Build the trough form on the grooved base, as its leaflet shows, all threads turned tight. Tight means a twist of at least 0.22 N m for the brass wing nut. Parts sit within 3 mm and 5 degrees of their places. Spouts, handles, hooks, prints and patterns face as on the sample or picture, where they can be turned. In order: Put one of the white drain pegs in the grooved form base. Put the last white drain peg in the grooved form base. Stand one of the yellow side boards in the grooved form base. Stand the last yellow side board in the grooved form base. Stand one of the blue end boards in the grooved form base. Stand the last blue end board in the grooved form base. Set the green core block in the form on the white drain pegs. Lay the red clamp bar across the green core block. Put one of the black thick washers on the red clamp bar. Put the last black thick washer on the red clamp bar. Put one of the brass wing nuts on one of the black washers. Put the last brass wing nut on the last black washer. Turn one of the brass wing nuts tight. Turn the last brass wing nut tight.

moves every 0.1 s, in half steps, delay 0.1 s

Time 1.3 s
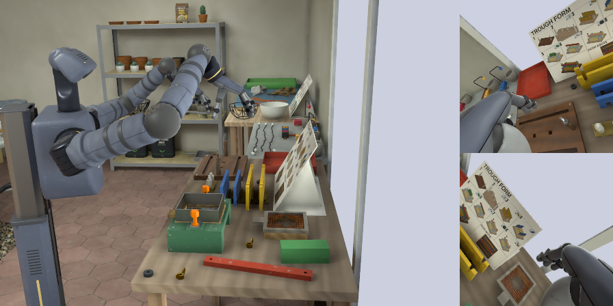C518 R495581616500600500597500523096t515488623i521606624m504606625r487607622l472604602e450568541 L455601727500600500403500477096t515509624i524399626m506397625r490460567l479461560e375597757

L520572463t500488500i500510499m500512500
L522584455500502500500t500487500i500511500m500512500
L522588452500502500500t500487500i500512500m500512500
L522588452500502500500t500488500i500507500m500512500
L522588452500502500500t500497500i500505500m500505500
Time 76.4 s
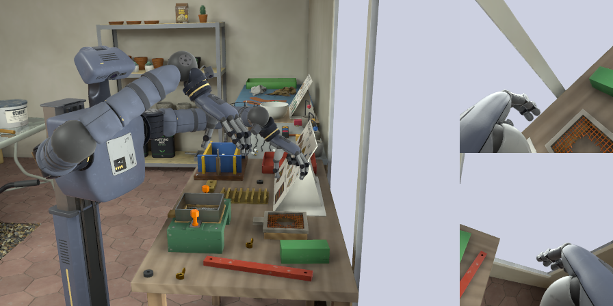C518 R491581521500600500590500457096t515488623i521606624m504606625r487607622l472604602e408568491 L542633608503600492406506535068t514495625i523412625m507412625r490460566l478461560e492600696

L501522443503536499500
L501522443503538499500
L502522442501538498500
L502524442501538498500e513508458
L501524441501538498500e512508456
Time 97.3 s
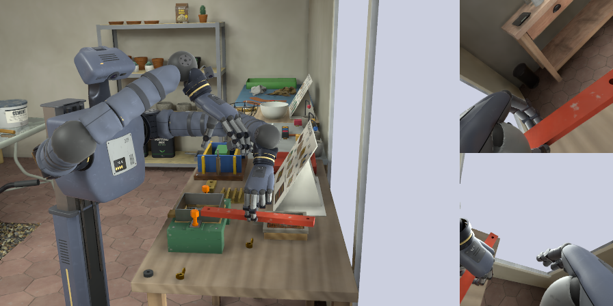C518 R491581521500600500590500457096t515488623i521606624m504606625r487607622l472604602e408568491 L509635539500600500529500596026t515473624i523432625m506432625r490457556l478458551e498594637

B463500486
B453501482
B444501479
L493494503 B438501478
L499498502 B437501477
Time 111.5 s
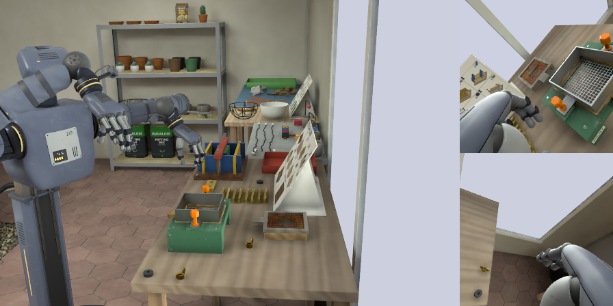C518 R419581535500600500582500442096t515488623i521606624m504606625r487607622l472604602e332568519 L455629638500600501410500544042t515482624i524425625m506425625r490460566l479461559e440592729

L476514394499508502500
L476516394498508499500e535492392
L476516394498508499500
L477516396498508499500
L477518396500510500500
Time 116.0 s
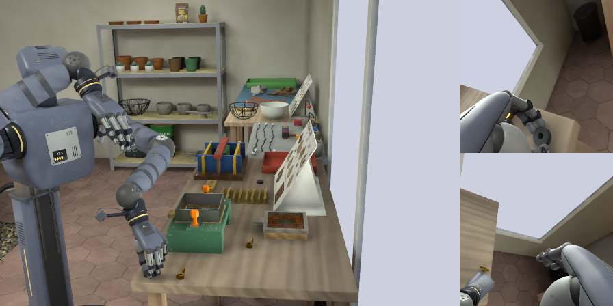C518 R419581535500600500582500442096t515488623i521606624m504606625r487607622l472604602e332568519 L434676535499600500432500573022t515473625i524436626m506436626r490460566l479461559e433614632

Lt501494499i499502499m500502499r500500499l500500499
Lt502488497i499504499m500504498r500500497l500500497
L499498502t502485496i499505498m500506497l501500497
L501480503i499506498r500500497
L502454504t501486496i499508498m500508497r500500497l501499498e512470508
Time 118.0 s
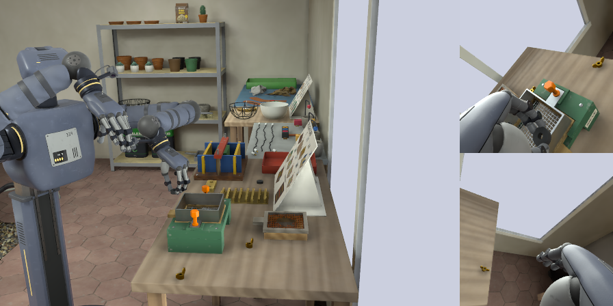C518 R419581535500600500582500442096t515488623i521606624m504606625r487607622l472604602e332568520 L448637598499600500413500549020t515471624i524437626m507437625r490458556l478458551e453592685

L525488605502486501500
L525488605502484501500e478494600
L525490605502484501500
L525492605502486501500
L525494605502486501500
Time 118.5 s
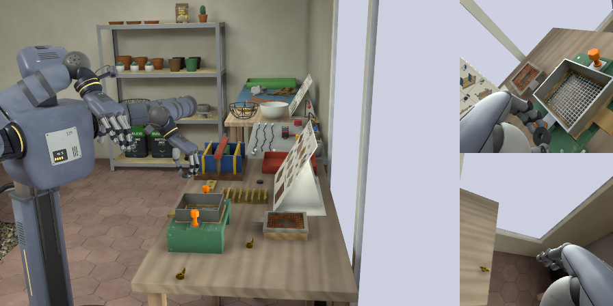C518 R419581535500600500582500442096t515488623i521606624m504606625r487607622l472604602e332568519 L454633627499600500407500536020t514471624i524437625m507437625r490458556l478458551e447592713

L526494603501486498500t502486496r500499499
L526496603501484498500
L523498604502484501500
L523498604502484501500
L525498605500486500500
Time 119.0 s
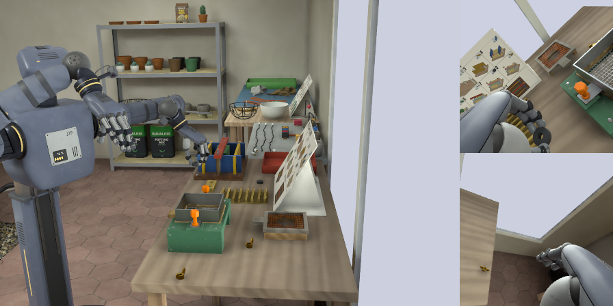C518 R419581535500600500582500442096t515488623i521606624m504606625r487607622l472604602e332568519 L461632655499600500403499522020t515472624i524437626m507437625r490457556l478458551e432595739

L525500605500486500500
L525500605501484498500
Re500500500 L525502605501484498500e422516549
L525504605502486501500e422520542
L526504603500486500500
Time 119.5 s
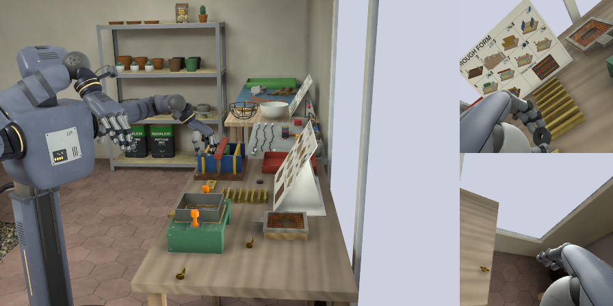C518 R419581535500600500582500442096t515488623i521606624m504606625r487607622l472604602e332568519 L467633684500600500400500508020t515472624i524437626m507437625r490457556l478458551e409598757

L526506603500484500500
L525506605501484498500
L523508604503486499500
L523510604502486501500e454510513
L525512600500484500500e460512510
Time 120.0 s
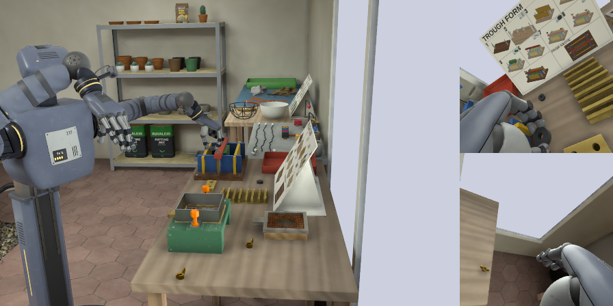C518 R419581535500600500582500442096t515488623i521606624m504606625r487607622l472604602e332568519 L474634712499600501400499495020t515472624i524437626m507437625r490457556l478458551e391601764

L524514595501486498500e467508507
L518516574501490498500e472502506
L511518553500492500500e483500503
L505510525e492504502
Le497504501
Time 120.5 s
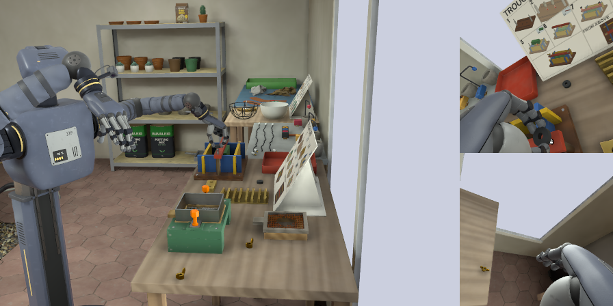C518 R419581535500600500582500442096t515488623i521606624m504606625r487607622l472604602e332568519 L478639732499600500401499485020t515472624i524437626m507437625r490457556l478458551e383602765

hold
L500500500
L500500500
L500504500498500499500
L497508501
L499508502498500499500
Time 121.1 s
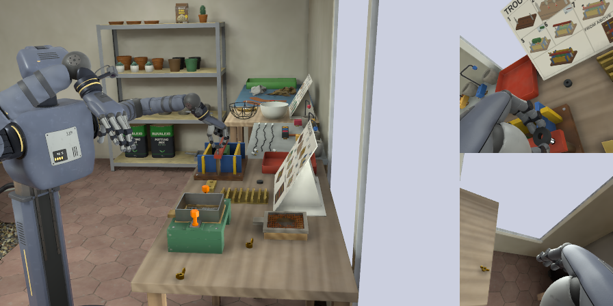C518 R419581535500600500582500442096t515488623i521606624m504606625r487607622l472604602e332568519 L478639733500600500401500485020t515472624i524437626m507437625r490457556l478458551e383603765

L500508500
L500510500
L500510500
hold
hold
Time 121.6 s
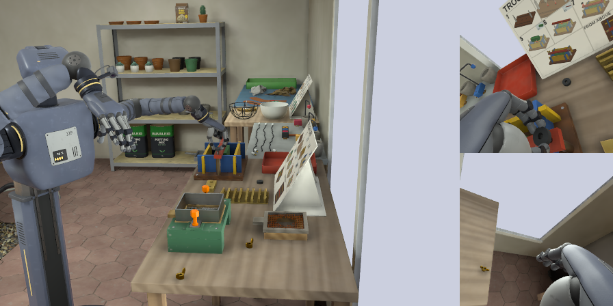C518 R419581535500600500582500442096t515488623i521606624m504606625r487607622l472604602e332568519 L478642733500600499401500485020t515472624i524437626m507437625r490457556l478458551e382603765

L498500499
hold
L500502500
L500510500
L500520500
L500522500
L500516500
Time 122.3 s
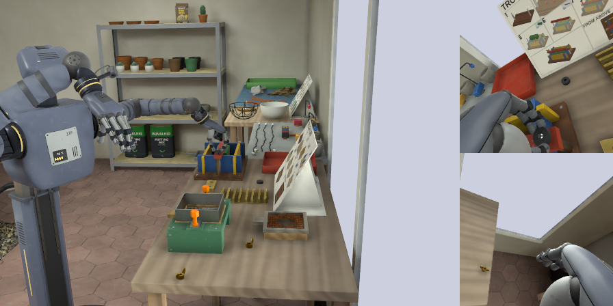C518 R419581535500600500582500442096t515488623i521606624m504606625r487607622l472604602e332568519 L478644733500600499401500485020t515472624i524437626m507437625r490457556l478458551e382603765

L499508502
hold
hold
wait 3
Lt501493499i499504499m500504499
Lt500501500i500501500m500501500
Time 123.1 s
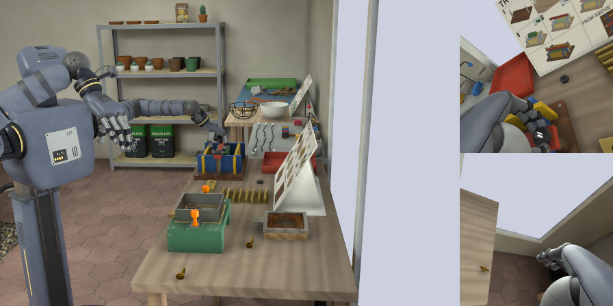C518 R419581535500600500582500442096t515488623i521606624m504606625r487607622l472604602e332568519 L478646733500600499401500485020t515472624i524437626m507437625r490457556l478458551e381603765

Lt500501500i500498500m500498500
Lt500502500i500497500m500497500
Lt500503500i500496500m500495500
Lt500507500i500491500m500491500r500501502l500501501
Lt500506500i500493500m500490501r500502506l500501503
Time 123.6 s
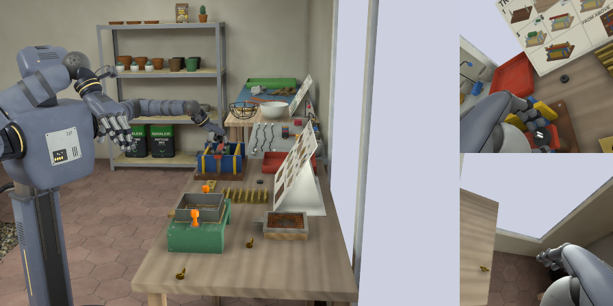C518 R419581535500600500582500442096t515488623i521606624m504606625r487607622l472604602e332568519 L478646733500600499401500485026t515475624i524434626m507435625r490457556l478458551e381603765

Lt500503500m500491501r500502506l500501503
Lm500496500r500502504l501501505
Lm500501500r500500504l500500503
Ll500500503
Li499500500r500499503
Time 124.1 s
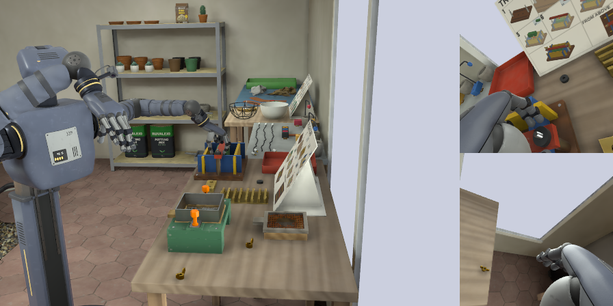C518 R419581535500600500582500442096t515488623i521606624m504606625r487607622l472604602e332568519 L478647733500600499401500485040t515480624i524427626m507424625r490460563l478460556e381603765

Lr500500502
Ll501500501
hold
L501488498t500501500i500498500m500499500
L504468498l500501501
L523462491
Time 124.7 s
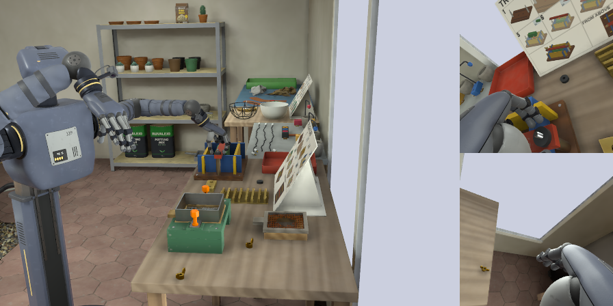C518 R419581535500600500582500442096t515488623i521606624m504606625r487607622l472604602e332568519 L478646733500600499401500485039t515480624i523426626m507426626r490460566l479460558e382603765

L556474480e566496486
L582496473500498500500
L593520468
L592538469
L586546470501498498500
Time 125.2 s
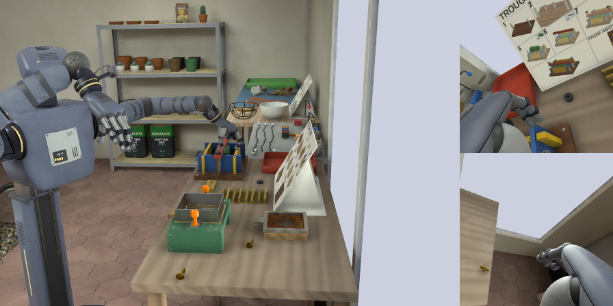C518 R419581535500600500582500442096t515488623i521606624m504606625r487607622l472604602e332568520 L494642727500600499401500484041t515481624i523425626m507425626r490460566l478461559e398600762

L581554472503498499500
L581560472
L576566476
L565572478
L549568484
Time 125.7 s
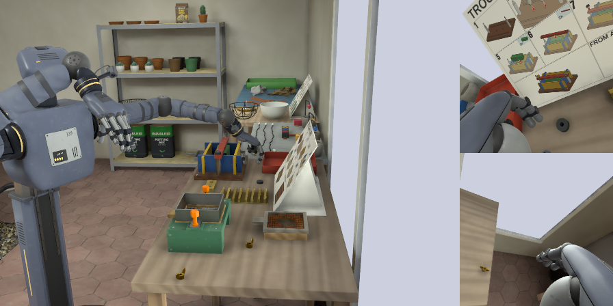C518 R419581535500600500582500442096t515488623i521606624m504606625r487607622l472604602e332568520 L516657720499600500401499483041t515481624i523425626m507425626r490460566l478461559e420598750

L527556491501498498500
L511538498
L503518499
L500504500498500499500
hold
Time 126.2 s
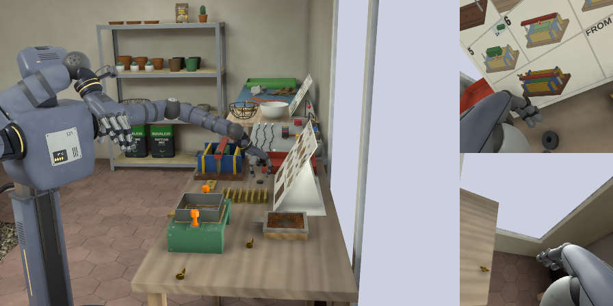C518 R419581535500600500582500442096t515488623i521606624m504606625r487607622l472604602e332568520 L524670718500600501402500482041t515481624i523425626m507425626r490460566l478461559e428600743

hold
L498514499500496500500
L498528499500494500500
L499530497
L500524500e508496495
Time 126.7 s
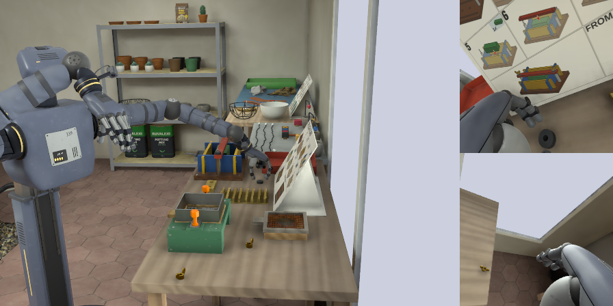C518 R419581535500600500582500442096t515488623i521606624m504606625r487607622l472604602e332568520 L524673718500600500402500480041t515481624i523425626m507425626r490460566l478461559e428600743

L499514502
hold
hold
L500502500
Lt500496500i500505500m500504500
Lt500488500i500513500m500512500
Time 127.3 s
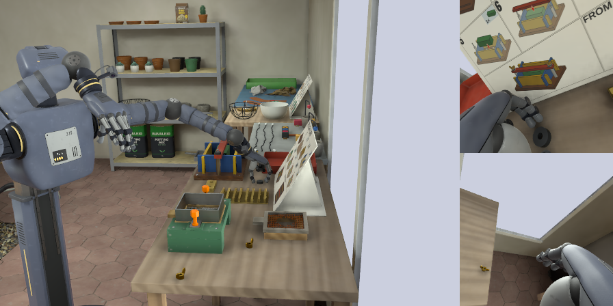C518 R419581535500600500582500442096t515488623i521606624m504606625r487607622l472604602e332568519 L524676718500600500402500480041t515481624i523425626m507425625r490460566l478461559e429600742

Lt500488500m500512500
Lt500495500i500504500m500505500
Lt501495499i500503499m500502499r500500499
Lt501489497i499506498m499504498r500500497l501500497
L500498500t502486496i499508498m499506497
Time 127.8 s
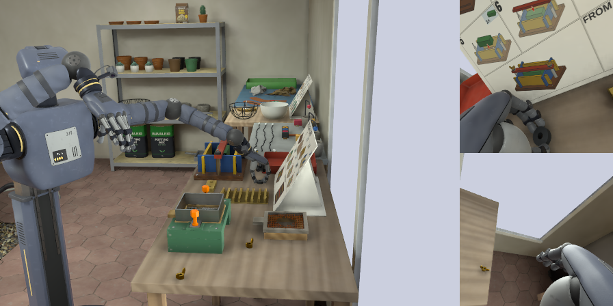C518 R419581535500600500582500442096t515488623i521606624m504606625r487607622l472604602e332568519 L524676717500600500402500480023t515472625i524434626m507435626r490460566l478461559e429600742

L500480500i499507498r500500497
L499456504t501489497i499508498m500505498r500500497l501500498
L493430517500498500500t501492498i499507498m500504499l501499498
L484416532500496500500r500500497l500500498
L477416550500496500500m500503499r500500497l500500498
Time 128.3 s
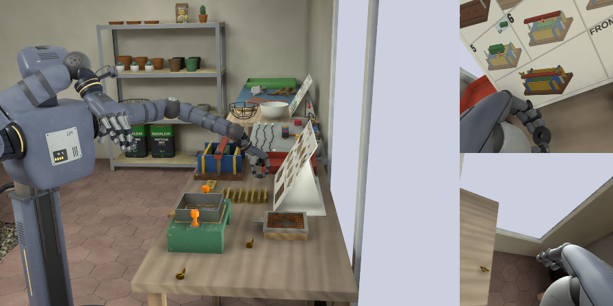C518 R419581535500600500582500442096t515488623i521606624m504606625r487607622l472604602e332568519 L523667719500600500402500479020t515470624i524435626m506437624r490460561l479460555e427599744

L472426565500496500500t501490497l500500498
L468438575500496500500t501488497i499507498m500504499r500499498l500499498
L463446581500494500500t501487497i499508498m500505499
L463454586500494500500t501487496m500505498r499499498l500499499
L461460589502494501500t501489497m500504498r499499499l500499499e452510526
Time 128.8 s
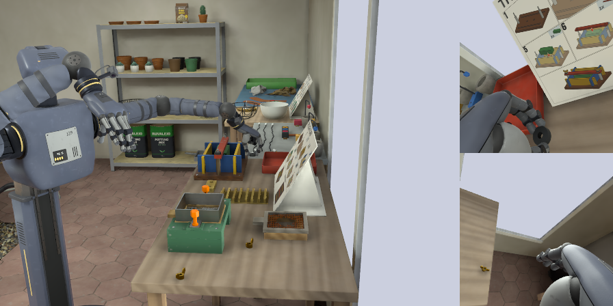C518 R419581535500600500582500442096t515488623i521606624m504606625r487607622l472604602e332568519 L515648737500600500403500475020t515470624i524435625m506437625r491459558l479460552e414598754

L460466591502494501500t501491498i499507499m500503499e456514524
L461472592500492500500r500499499l500499499e455514521
L460476594500492500500r500499499
L459480592499494502500i498506498r500498499
L459482592500494500500
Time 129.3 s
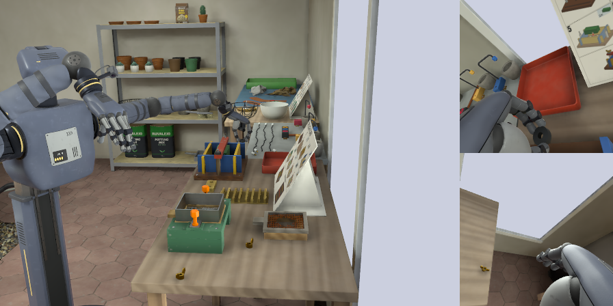C518 R419581535500600500582500442096t515488623i521606624m504606625r487607622l472604602e332568520 L504639761500600500405500469020t514471624i524436626m506437625r490458556l478458551e401601760

L460486594500494500500
L459490595502492501500
L459494595502492501500e475512505
L459500592500494500500
L460506586500494500500
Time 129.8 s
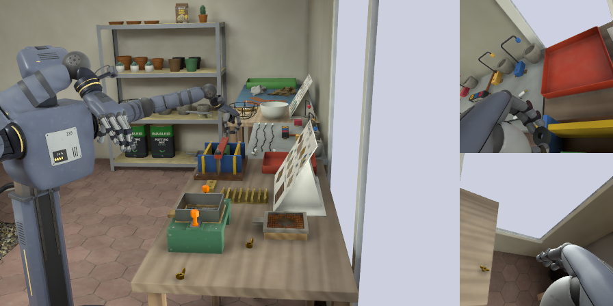C518 R419581535500600500582500442096t515488623i521606624m504606625r487607622l472604602e332568520 L493636787500600500407500463020t514471624i523435626m506437625r490457556l478458551e393602763

L471512567
L480516545500496500500t501488497i499508498m500504499
L490510522t501490497i499507498m500503499
hold
L500500500503500499500
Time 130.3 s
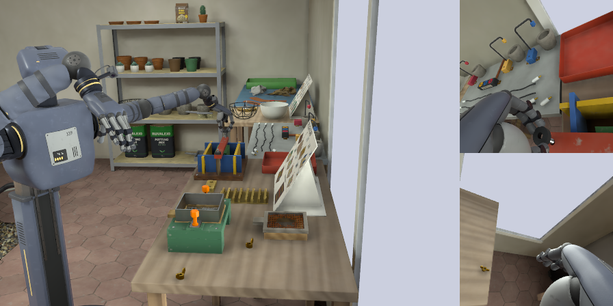C518 R419581535500600500582500442096t515488623i521606624m504606625r487607622l472604602e332568519 L485639802500600500409500459020t514471624i523435626m506437625r490457556l478458551e391604764

Lt501491498
hold
hold
L499502497501500498500
L499506497
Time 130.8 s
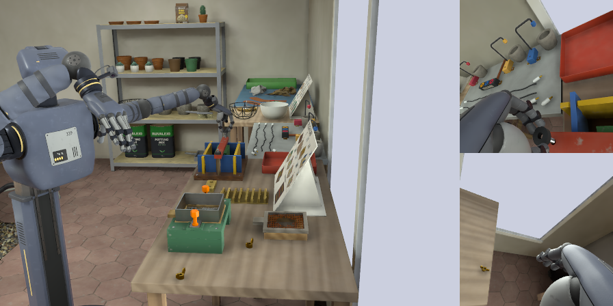C518 R419581535500600500582500442096t515488623i521606624m504606625r487607622l472604602e332568519 L485639802500600501409500459020t514471624i523436626m506437625r490457556l478458551e390604764

L498508499501500498500
L498508499
L498508499
L500508500
L500506500
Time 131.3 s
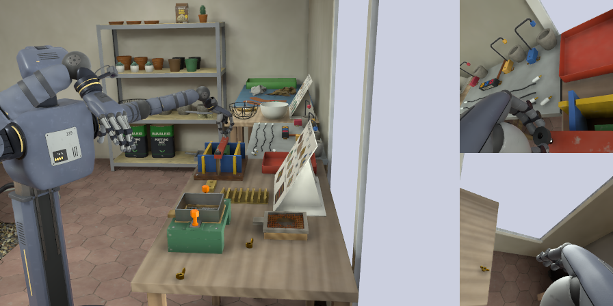C518 R419581535500600500582500442096t515488623i521606624m504606625r487607622l472604602e332568519 L485641802501600502409502459020t514471624i523436626m506437625r490457556l478458551e389604764

hold
hold
hold
L500512500
L500522500499500502500
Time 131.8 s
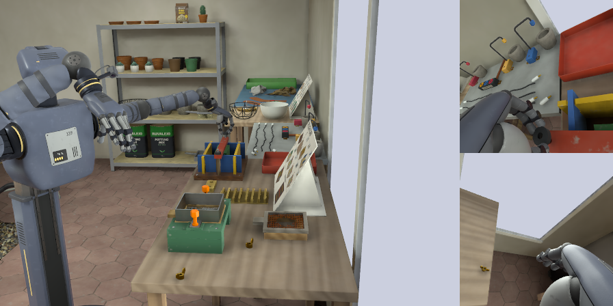C518 R419581535500600500582500442096t515488623i521606624m504606625r487607622l472604602e332568519 L485642802501600502409502459020t514471624i523436626m506437625r490457556l478458551e389605764

L500522500
L500516500499500502500
L500508500
hold
hold
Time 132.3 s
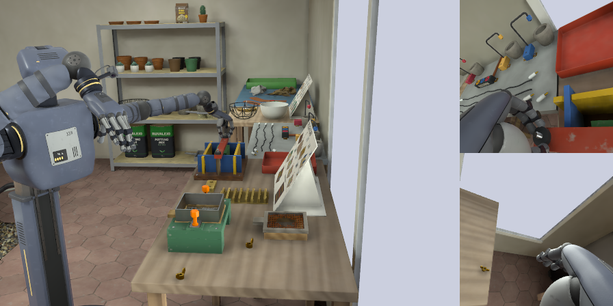C518 R419581535500600500582500442096t515488623i521606624m504606625r487607622l472604602e332568519 L485646802500600501409500459020t514471624i523436626m506437625r490457556l478458551e389605764

hold
Lt501495499i500503499m500501500
Lt500499500i500500501m500501500
Lt500501500i500498500m500498500
Lt500503500i500497500m500497500
Lt500504500i500496499m500496500
Lt500507500i500493500m500492500r500501502l500501501
Lt501506500i500494500m500492500r500504504l501503503
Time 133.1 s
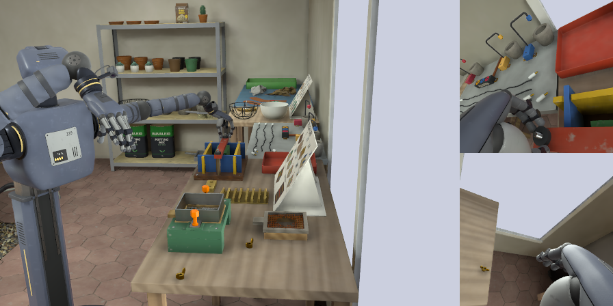C518 R419581535500600500582500442096t515488623i521606624m504606625r487607622l472604602e332568519 L485646802500600501409500459026t514474624i524432626m506434625r490457556l478458551e389605764

Lm500493500r500501505l500501504
Lt501501500m500498500r500501503l500501503
Lr500499504l501501505
hold
Lr500499503l501500504
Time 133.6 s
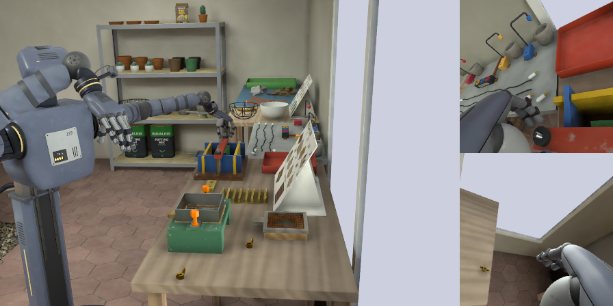C518 R419581535500600500582500442096t515488623i521606624m504606625r487607622l472604602e332568519 L485646802500600501409500459039t515480624i524426626m506426625r490459561l478461556e389605764

Lr500500502
hold
Lr500501501
L500486500t500497500i500503500m500501500r500501501
L499464497t501492499i500505499m500503499r500501500l500500499
L495444478500502500500t500497500i500503500m500501500r500501501l500501500
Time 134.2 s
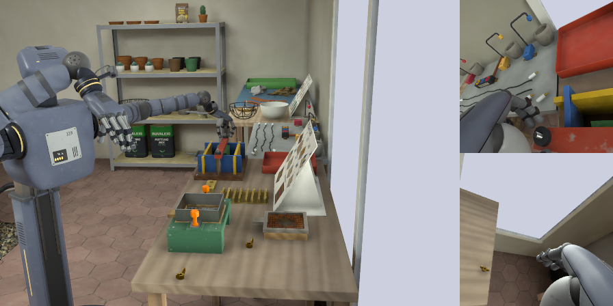C518 R419581535500600500582500442096t515488623i521606624m504606625r487607622l472604602e332568519 L485645802500600501409500459037t515479624i524427626m506427625r490459565l479461560e389605764

L492434447500506500500t500501500i500499500m500501500l500501500
L487436422500510500500i500498500l500500501
L485450406500512500500i500499500e475502505
L486464397500512500500e476506504
L487474391499514502500e482502502
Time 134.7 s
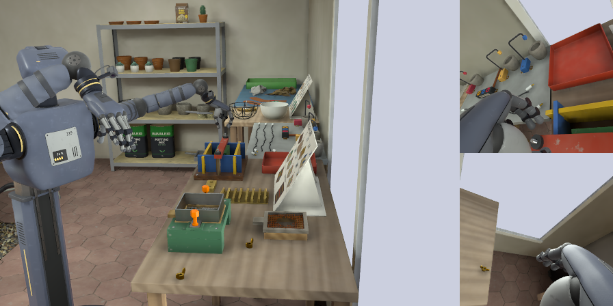C518 R419581535500600500582500442096t515488623i521606624m504606625r487607622l472604602e332568520 L483630787500600501406501465034t515477624i524429625m506428625r490460566l479461560e384603765

L489482390499514502500e494500501
L489486390499514502500
L491488389499514502500
L492492387499514502500
L494496389497514501500
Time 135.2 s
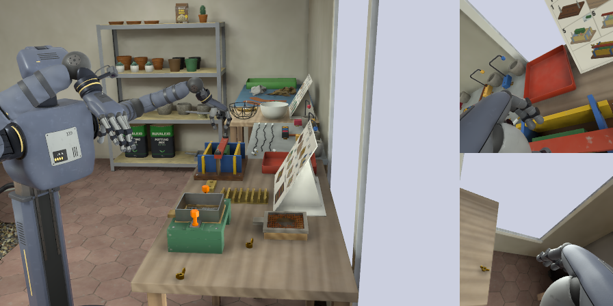C518 R419581535500600500582500442096t515488623i521606624m504606625r487607622l472604602e332568520 L480625757500600502403500477034t515477624i524429626m506428625r490460566l479461560e382603765

L496498390498514499500e528500494
L497498388500514500500
L498500386499514502500
L500502387499514502500
L500504390497514501500
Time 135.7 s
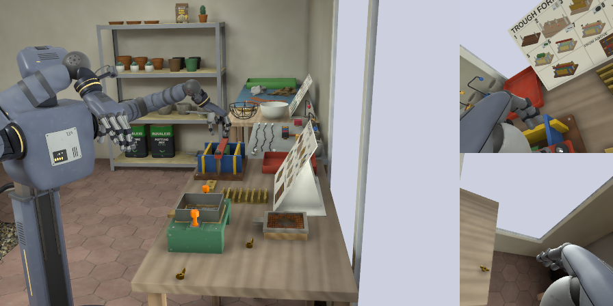C518 R419581535500600500582500442096t515488623i521606624m504606625r487607622l472604602e332568520 L480624727500600501401500490034t515477624i524429626m506428625r490460566l479461560e390601764

L503506390498514499500
L504506388500514500500
L506506389500514500500
L507508390499514502500
L509510391499512502500
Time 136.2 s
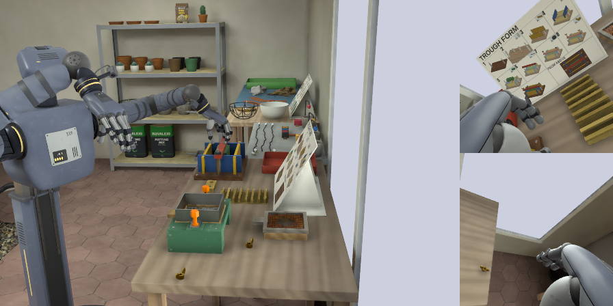C518 R419581535500600500582500442096t515488623i521606624m504606625r487607622l472604602e332568520 L481626697500600501400500503034t515477624i524429626m506428625r490460566l479461560e407598758

L510512390500512500500
L512514391498514499500
L512514391498514499500
Re500498500 L514514392500514500500e568490432
L516516391500514500500
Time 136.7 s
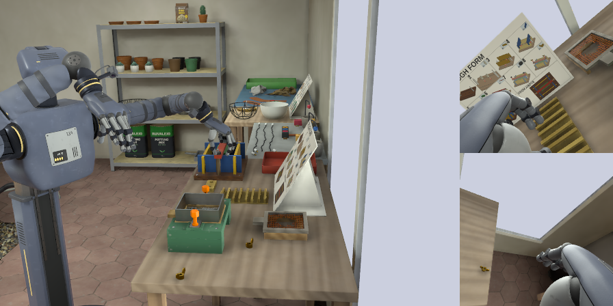C518 R419581535500600500582500442096t515488623i521606624m504606625r487607622l472604602e332568520 L484629667500600501401500515034t515477624i524429626m506428625r490460566l479461560e428596743

L519516391498512499500
L518520392498512499500
L520520393498514499500
L520522393498514499500
L521524394500512500500e536500412
